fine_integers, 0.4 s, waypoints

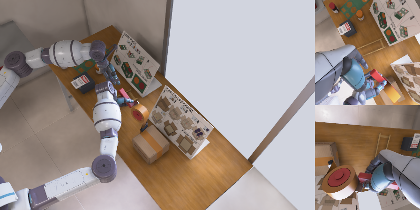R 918 7 279, 80 -33 -50, -30 50 -81, 16, tips 20 39 153, 29 76 154, 6 75 153. L 899 109 393, 10 -72 -68, 1 -69 73, 27, tips 21 -25 153, 22 -91 155, 9 -54 93. Base. Camera 369 -836 1828, 37 39 -84, 78 -63 5
91757,738,27949,-8952,20607,-9367,1558,1992,3921,15324,2928,7559,15413,599,7477,15314,89874,10890,39289,23250,640,1095,2687,2134,-2511,15283,2176,-9062,15514,853,-5415,9318,0,0,0

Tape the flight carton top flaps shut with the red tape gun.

91696,777,28073,-8990,20557,-9471,25,1246,7098,13946,2930,5660,14704,651,6351,14874,90135,9314,37870,23312,657,1035,2695,2060,-2464,15323,2156,-9031,15512,763,-5434,9293,4,0,1
